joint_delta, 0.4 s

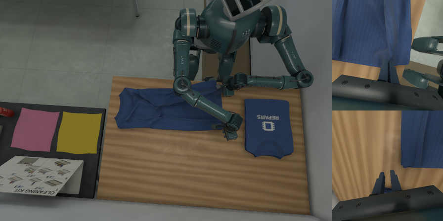R joints 87 8 -90 65 -100 80 -41, 575 -1 886, 18 4 -98, -97 -15 -18, 16. L joints 80 27 -92 122 80 -74 3, 309 -7 863, -5 -27 -96, -100 4 4, 3. Torso joints 346. Base. Camera 679 -329 2018, -22 0 -98, 3 100 -1

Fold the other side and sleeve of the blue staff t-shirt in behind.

L501501527401593482376502 B500500500
